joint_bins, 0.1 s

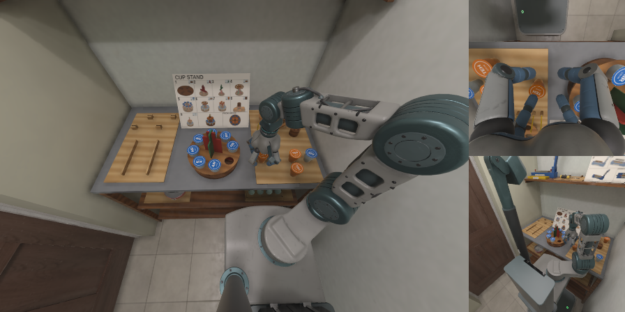R joints 57 -96 -5 126 -1 59 -6, 367 39 170, 0 1 -100, 70 71 1, 63, tips 0 -41 157, 41 0 157, 0 41 157, -41 0 157. Torso joints 591. Base. Camera 10 161 730, 54 -1 -84, -2 -100 0

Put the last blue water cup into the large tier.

135 138 129 129 128 125 111 100 128 128 128 128 128 128 128 128 128 128 128 128 128 128 128 128
